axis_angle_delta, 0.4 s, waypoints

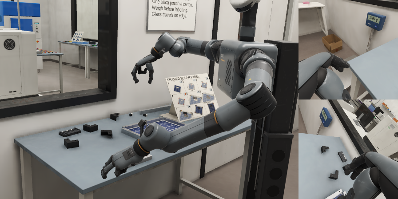R 488 -163 334, -2 -5 -100, 97 -25 -1, 49, tips 17 13 124, 26 79 125, 6 79 125, -13 40 67. L 585 277 77, 14 -56 -82, -90 -42 14, 96, tips 17 13 122, 29 -104 124, 6 -107 125, -13 -40 67. Base. Camera 550 1368 620, -6 -97 -24, -100 5 4

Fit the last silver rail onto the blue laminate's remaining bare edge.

right position: -1.0 -15.6 -5.4; rotation: -0.23 0.07 -0.97 13.6; gripper: 4.3; thumb: 0.0 0.4 0.0; index: 0.0 -0.3 0.0; middle: 0.0 -0.3 0.0; ring: 0.0 0.0 0.0
left position: 0.0 0.0 0.0; thumb: 0.0 0.0 0.0; index: 0.0 -0.2 -0.1; middle: 0.0 0.0 0.0; ring: 0.0 0.0 -0.1
base: 0.0 0.0 0.0
